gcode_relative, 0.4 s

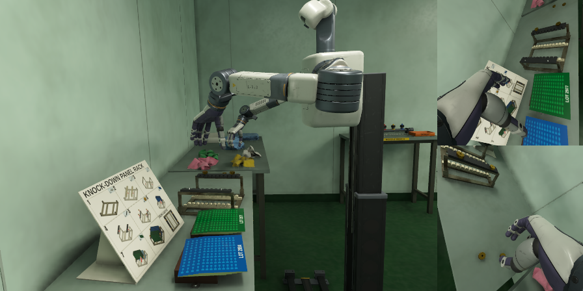R 439 -614 1017, 0 0 -100, 77 64 0, 42, tips 15 18 125, 24 75 125, 7 76 126, -10 40 66, -22 39 60. L 476 295 1174, 0 -1 -100, -64 77 0, 96, tips 15 12 123, 21 -106 124, 4 -106 125, -13 -107 122, -28 -104 102. Base. Camera 357 1312 1336, 10 -98 -16, -99 -9 -5

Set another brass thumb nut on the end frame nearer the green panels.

T1 G91 G1 X0.6 Y-1.2 Z-88.3 A0.0 B0.0 C0.0 S42.0
